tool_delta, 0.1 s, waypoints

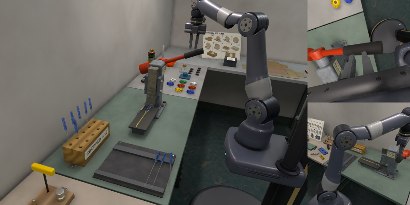R 240 282 1259, 0 100 0, 96 0 -29, 18. Base. Camera 660, 3 46 89, 100 -6 0

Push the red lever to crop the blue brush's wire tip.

R465490510501500500500 B500501500
